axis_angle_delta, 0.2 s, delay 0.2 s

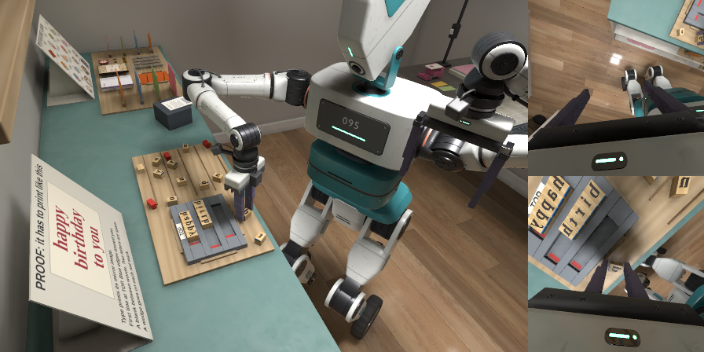R 372 -168 35, 0 0 -100, -99 -15 0, 38. L 280 265 335, 0 0 -100, 0 -100 0, 128. Base. Camera 928 330 779, -61 -48 -63, -64 76 5

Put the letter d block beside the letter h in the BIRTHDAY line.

right position: 0.0 0.0 0.4; gripper: 0.0
left position: 0.0 0.0 0.0
base: 0.0 0.0 0.0
